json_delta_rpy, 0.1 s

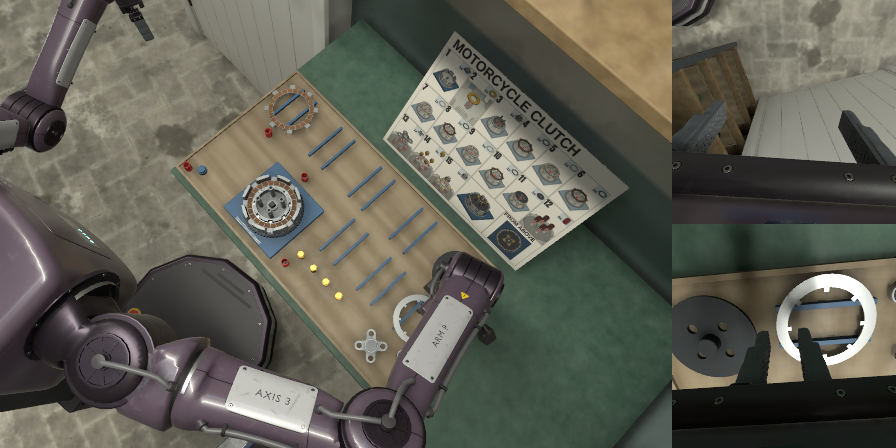R 431 -525 52, 0 0 -100, -98 18 0, 27. L 545 369 127, 0 1 -100, 50 87 1, 110. Base. Camera 221 -412 1056, 21 15 -97, 60 -80 1

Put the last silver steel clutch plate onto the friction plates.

{"right": {"position": {"x": 0.1, "y": 0.3, "z": -5.6}}}
